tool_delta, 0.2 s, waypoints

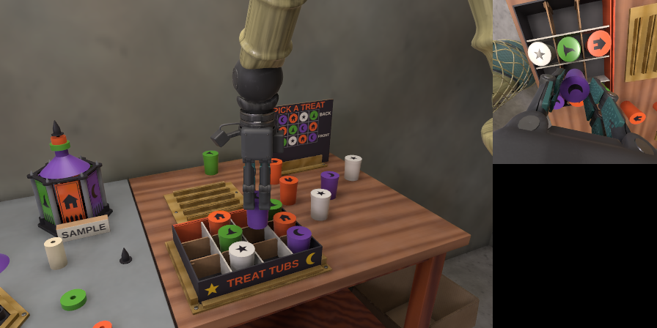R 16 358 668, -1 100 0, 5 0 100, 46. Base. Camera 1302, -1 40 92, 100 1 0

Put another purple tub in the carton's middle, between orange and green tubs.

R499499508501499498496 B500500500
